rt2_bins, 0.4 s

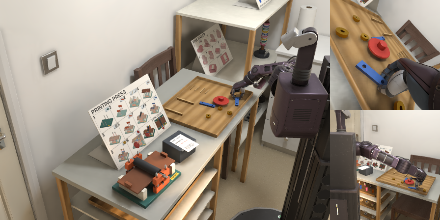R 172 -598 16, 0 0 -100, 99 -16 0, 15, tips 13 25 104, 20 52 105, 5 53 105, -8 34 52, -17 33 46. Base. Camera 507 1280 1153, 4 -83 -55, -100 -5 0

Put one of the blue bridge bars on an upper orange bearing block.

0 128 128 143 128 128 128 253 128 128 128 128 128 128 128 128 128 128 128 127 127 128 126 128 128 128
